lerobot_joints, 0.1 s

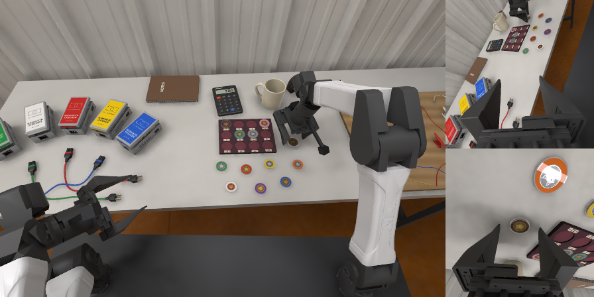R joints 7 41 86 40 87 -12, 499 -244 16, 24 8 -97, -33 94 0, 75. L joints -28 -65 157 61 37 95, 221 203 198, 62 -57 -54, -78 -48 -40, 75. Camera 24 1 693, 54 1 -84, 1 -100 0
{"right_j1.pos": 7.3, "right_j2.pos": 40.5, "right_j3.pos": 85.7, "right_j4.pos": 39.6, "right_j5.pos": 87.2, "right_j6.pos": -11.9, "right_grip.pos": 100, "left_j1.pos": -28.3, "left_j2.pos": -65.2, "left_j3.pos": 157.1, "left_j4.pos": 60.8, "left_j5.pos": 37.3, "left_j6.pos": 94.8, "left_grip.pos": 100}

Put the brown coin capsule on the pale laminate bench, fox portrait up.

{"right_j1.pos": 7.3, "right_j2.pos": 39.7, "right_j3.pos": 85.4, "right_j4.pos": 41.2, "right_j5.pos": 87.2, "right_j6.pos": -11.9, "right_grip.pos": 100, "left_j1.pos": -28.3, "left_j2.pos": -65.2, "left_j3.pos": 157.1, "left_j4.pos": 60.8, "left_j5.pos": 37.3, "left_j6.pos": 94.8, "left_grip.pos": 100}
